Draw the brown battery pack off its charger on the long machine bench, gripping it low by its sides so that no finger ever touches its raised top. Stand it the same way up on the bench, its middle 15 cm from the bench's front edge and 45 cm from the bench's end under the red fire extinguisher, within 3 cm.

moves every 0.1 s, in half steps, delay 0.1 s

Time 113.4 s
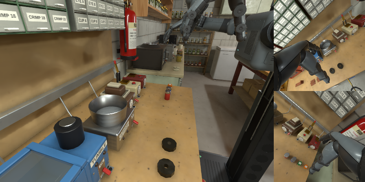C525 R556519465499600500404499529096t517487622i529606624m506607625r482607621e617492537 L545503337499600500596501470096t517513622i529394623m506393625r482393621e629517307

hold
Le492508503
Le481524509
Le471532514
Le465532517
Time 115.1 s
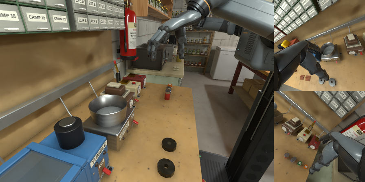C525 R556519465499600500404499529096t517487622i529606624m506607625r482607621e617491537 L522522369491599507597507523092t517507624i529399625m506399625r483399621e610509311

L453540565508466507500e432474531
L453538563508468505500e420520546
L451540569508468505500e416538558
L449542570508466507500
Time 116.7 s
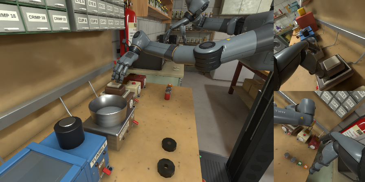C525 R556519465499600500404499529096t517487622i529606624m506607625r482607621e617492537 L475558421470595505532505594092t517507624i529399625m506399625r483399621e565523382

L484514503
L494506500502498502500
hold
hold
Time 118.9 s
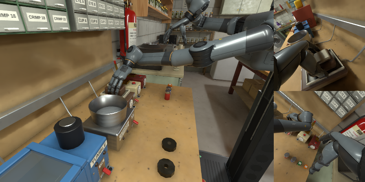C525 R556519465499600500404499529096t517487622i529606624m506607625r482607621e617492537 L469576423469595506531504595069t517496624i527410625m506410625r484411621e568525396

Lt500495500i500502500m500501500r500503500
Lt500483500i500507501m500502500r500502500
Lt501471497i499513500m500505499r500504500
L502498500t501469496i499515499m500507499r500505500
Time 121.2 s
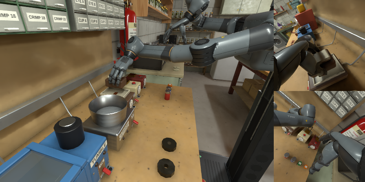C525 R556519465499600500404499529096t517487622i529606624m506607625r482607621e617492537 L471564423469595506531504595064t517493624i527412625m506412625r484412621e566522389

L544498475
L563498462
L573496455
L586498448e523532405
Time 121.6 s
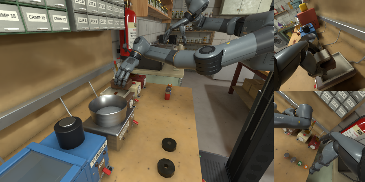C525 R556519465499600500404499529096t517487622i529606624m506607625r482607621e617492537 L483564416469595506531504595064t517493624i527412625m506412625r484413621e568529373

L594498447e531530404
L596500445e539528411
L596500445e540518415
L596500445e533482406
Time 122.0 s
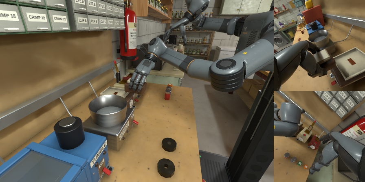C525 R556519465499600500404499529096t517487622i529606624m506607625r482607621e617492537 L506564404468595507531504595064t517493624i527412625m506412625r484413621e577535352

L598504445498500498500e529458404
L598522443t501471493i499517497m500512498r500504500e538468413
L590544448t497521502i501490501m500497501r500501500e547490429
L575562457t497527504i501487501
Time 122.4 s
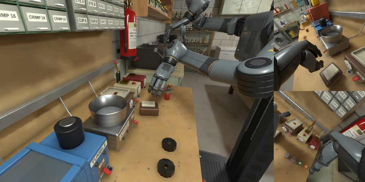C525 R556519465499600500404499529096t517487622i529606624m506607625r482607621e617492537 L523569394468595506531504595023t518466620i526429624m506423623r484417621e585529334

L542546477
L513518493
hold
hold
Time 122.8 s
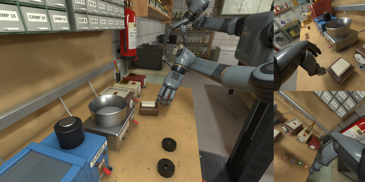C525 R556519465499600500404499529096t517487622i529606624m506607625r482607621e617492537 L529575391469595506531504595056t516489624i527417625m506417625r484417621e589530331

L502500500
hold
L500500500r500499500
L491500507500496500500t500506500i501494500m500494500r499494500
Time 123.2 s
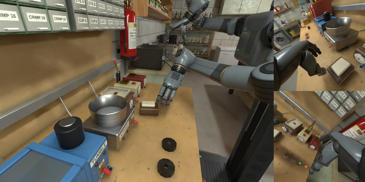C525 R556519465499600500404499529096t517487622i529606624m506607625r482607621e617492537 L529575391470595506531504595056t516489624i527417625m506417625r484417621e589530331

L480500521500488500500t500512500i501488500m500488500r499488500e474500528
L470500530500482500500t500516500i501488501m500484500r499485500e451474543
L461500537500480500500t500512500i501488500m500488500r499489500e438456552
L461502535500478500500r499494500e444462556
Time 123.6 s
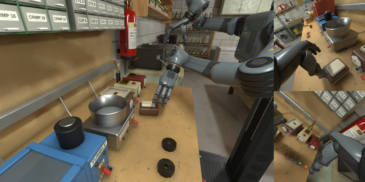C525 R556519465499600500404499529096t517487622i529606624m506607625r482607621e617492537 L521575398469595501517504598090t516507624i528401625m506400625r483401621e580526339

L465504534500480500500t501502500e456472553
L474508526500484500500e471486544
L483510517500488500500e484498533
L491510509500492500500e493502518
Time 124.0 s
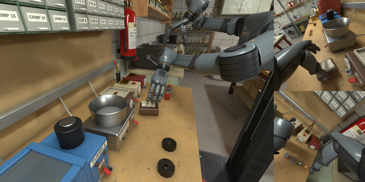C525 R556519465499600500404499529096t517487622i529606624m506607625r482607621e617492537 L516577402469595497506504600092t517507624i529399625m506399625r483399621e572523349

hold
L500502502
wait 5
L498500498
hold
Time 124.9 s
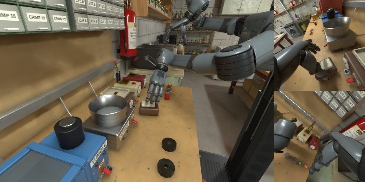C525 R556519465499600500404499529096t517487622i529606624m506607625r482607621e617492537 L516577403469595497505504600092t517508624i529399625m506399625r483399621e572523350

L500500500
hold
hold
L502516502
L502534504
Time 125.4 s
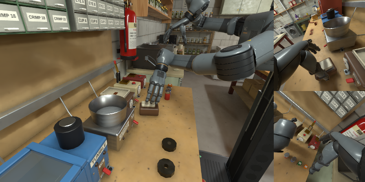C525 R556519465499600500404499529096t517487622i529606624m506607625r482607621e617492537 L516579403469595497505504600092t517508624i529399625m506399625r483399621e572523350

L502546504
L502550504
L500548502
L502544502
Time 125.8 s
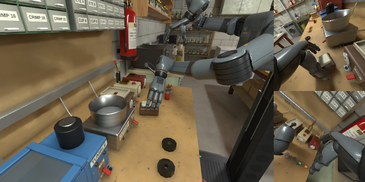C525 R556519465499600500404499529096t517487622i529606624m506607625r482607621e617492537 L516589403469595497505505600092t517508624i529399625m506399625r483399621e573528353

L502532502e502508506
L500522500e500502504
L500512500
hold
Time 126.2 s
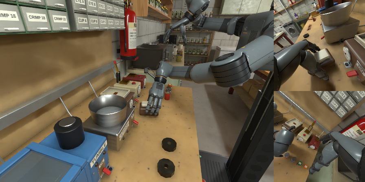C525 R556519465499600500404499529096t517487622i529606624m506607625r482607621e617492537 L516595404469595497505504600092t517508624i529399625m506399625r483399621e573530354

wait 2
Lt500494500i499506500m500505500r500504500
Lt500488500i499511500m500511500r501510500
Lt500489500i499511500m500511500r501511500
Lt500490500m500512500r501511500
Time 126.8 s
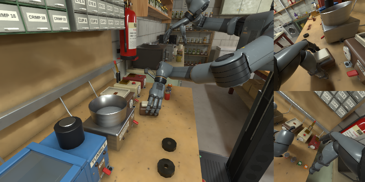C525 R556519465499600500404499529096t517487622i529606624m506607625r482607621e617492537 L516595404469595497505504600072t517497624i528409625m506409625r483408621e573530354

Lt500499500i500500501m500499500r500504500
Lt500490501i500504501m500499500
Lt501477499i499511500m500503499r500502500
Lt501470497i499516499m500507499r500504500
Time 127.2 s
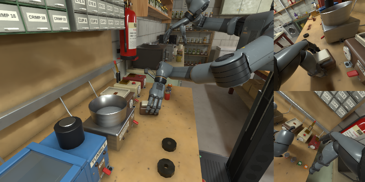C525 R556519465499600500404499529096t517487622i529606624m506607625r482607621e617492537 L516595404469595498505504600067t517494624i527411626m506410625r484411621e573530354

L500494498
L502486498t502470495i499518498m500509499r500505500
L504476498
L506466498i499518499
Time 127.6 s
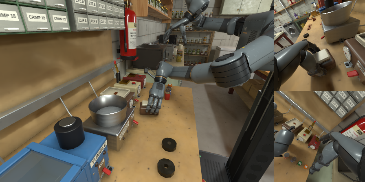C525 R556519465499600500404499529096t517487622i529606624m506607625r482607621e617492537 L516593403469595497505504600064t516492624i527412625m506411624r484411621e573529353

L508460499
L508462499
L504472500
hold
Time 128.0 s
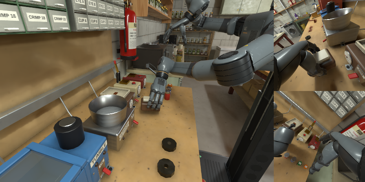C525 R556519465499600500404499529096t517487622i529606624m506607625r482607621e617492537 L518586403469595498505504600064t517492624i527412625m506411624r484411621e573527351

Lt503471496i499517499
L502498500
Lt503472496
L511498493500502500500
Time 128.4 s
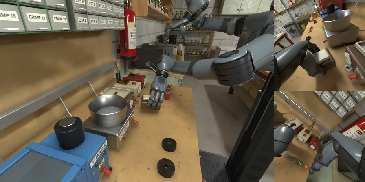C525 R556519465499600500404499529096t517487622i529606624m506607625r482607621e617492537 L518586403469595497505504600064t517492624i527412625m506411624r484411621e573527351

L524500478500506500500
L537502465500514500500t502473497i499516500m500507500e520484447
L545504455500522502500e527476434
L550508453500526502500e533474432
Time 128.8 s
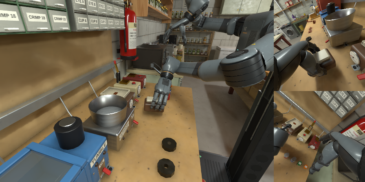C525 R556519465499600500404499529096t517487622i529606624m506607625r482607621e617492537 L526587395468595501518504598065t517492624i527412625m506411625r484412621e577524341

L549514455500526500500t503471496i499517499m500508499e537474436
L541518465500520498500t503470496i499518499
L528524476500510498500
L515524485m500508499
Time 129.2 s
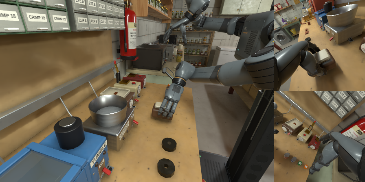C525 R556519465499600500404499529096t517487622i529606624m506607625r482607621e617492537 L533591389469595505530504595064t517493624i527412625m506412625r484412621e584520331

L506522494
L502516500
L502512500
L502506500
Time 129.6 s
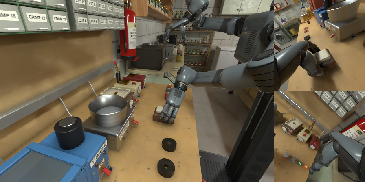C525 R556519465499600500404499529096t517487622i529606624m506607625r482607621e617492537 L534595388469595505530504595064t517493624i527412625m506412624r484412621e585522331

hold
hold
L502506500500500500500
hold
hold
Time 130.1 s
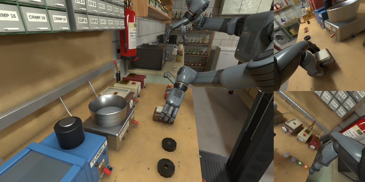C525 R556519465499600500404499529096t517487622i529606624m506607625r482607621e617492537 L534595388469595505530504595064t517493624i527412625m506412624r484412621e585522331

L500508500t501484499i499509500m500504500r500503500
Lt499500500i500501500m500501500r500501500
Lt500501500i500499500m500499500r500499500
Lt500501500i500498500m500498500r500498500
Lt500501500i500498500m500498500r500497500
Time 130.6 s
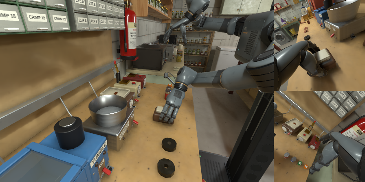C525 R556519465499600500404499529096t517487622i529606624m506607625r482607621e617492537 L534596388469595505530504595069t517495624i528410625m506410624r484411621e585523331

Lt500502500i500498500m500497500r500497500
Lt500510500i501492500m500492500r499492500
Lt500510500i501492500m500492500r499492500
hold
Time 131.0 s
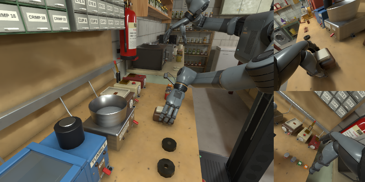C525 R556519465499600500404499529096t517487622i529606624m506607625r482607621e617492537 L534596388469595505530504595087t517505624i528401625m506402625r483402621e585523331

Li500499500
L500492500
L500476500
L500460500
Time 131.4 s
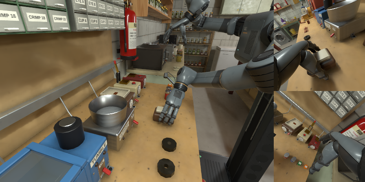C525 R556519465499600500404499529096t517487622i529606624m506607625r482607621e617492537 L534594388469595505530504595089t517506624i528401625m506401624r483401621e585522330

L502446500e497470492
L502434498
L500422494
L503424490
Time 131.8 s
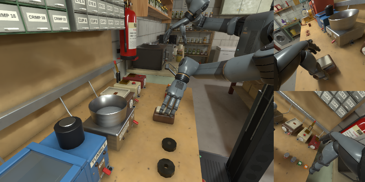C525 R556519465499600500404499529096t517487622i529606624m506607625r482607621e617492537 L534580388469595506530504595089t517506624i528401625m506401624r483401621e585514327

L505430486
L503438484
L503452484
L503470490
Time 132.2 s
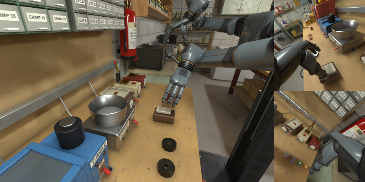C525 R556519465499600500404499529096t517487622i529606624m506607625r482607621e617492537 L535566385469595506529504595089t517506624i528401625m506401624r483401621e588507324

L500486496e502484496
hold
L500500500
hold
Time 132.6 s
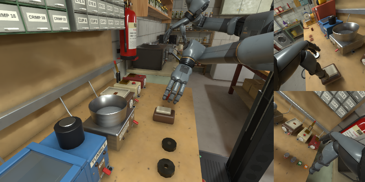C525 R556519465499600500404499529096t517487622i529606624m506607625r482607621e617492537 L535565384469595505529504595089t517506624i528401625m506401624r483401621e588505323

hold
hold
hold
hold
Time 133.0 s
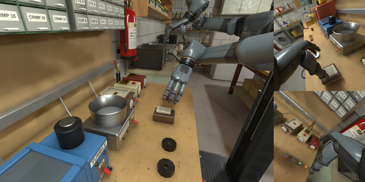C525 R556519465499600500404499529096t517487622i529606624m506607625r482607621e617492537 L535565384469595505529504595089t517506624i528401625m506401624r483401621e588505323

hold
hold
hold
hold
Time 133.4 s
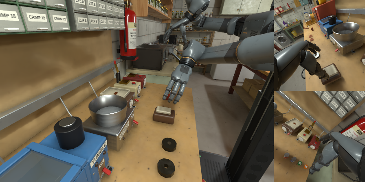C525 R556519465499600500404499529096t517487622i529606624m506607625r482607621e617492537 L535565384469595505529504595089t517506624i528401625m506401624r483401621e588505323

done
